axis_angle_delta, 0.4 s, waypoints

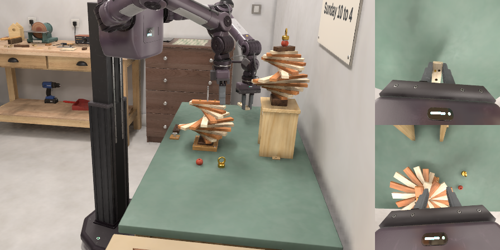R 499 -125 217, 4 2 -100, 38 -93 0, 44. L 498 286 72, 0 0 -100, -78 -63 0, 23. Base. Camera 924 -1475 627, -36 87 -34, 92 39 2

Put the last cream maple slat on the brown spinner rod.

right position: 2.4 -9.4 -4.6; rotation: 0.20 -0.32 0.92 21.6; gripper: 4.7
left position: -1.3 -10.5 6.8; rotation: 0.01 0.01 1.00 24.3; gripper: 0.0
base: 0.0 0.0 0.0
